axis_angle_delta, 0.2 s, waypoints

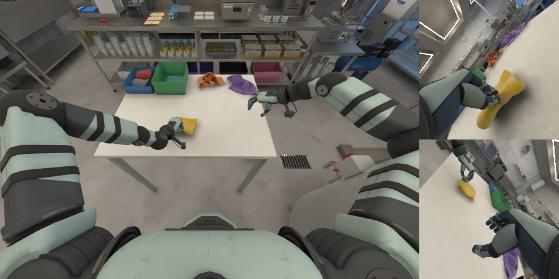R 579 -208 964, 9 15 -98, 52 84 18, 50, tips 13 8 104, 18 70 105, 3 71 105, -11 71 102. L 569 143 858, 42 -9 -90, -88 20 -43, 1, tips 12 -28 105, 18 -41 105, 4 -42 105, -10 -39 102. Base. Head 0 56. Camera 126 -1 1412, 56 0 -83, 0 -100 0

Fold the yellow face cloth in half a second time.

right position: 0.0 0.0 0.0; rotation: -0.35 0.55 -0.76 0.1; thumb: 0.0 -0.1 0.0; index: 0.0 0.1 0.0; middle: 0.1 0.0 0.0; ring: 0.0 0.0 -0.1
left position: 0.4 0.0 1.1; rotation: 0.02 0.95 0.31 1.6; gripper: 0.0; thumb: 0.3 -2.5 -1.0; index: -0.2 1.2 -0.6; middle: 0.0 0.5 -0.3; ring: -0.1 0.0 0.0
base: 0.0 0.0 0.0
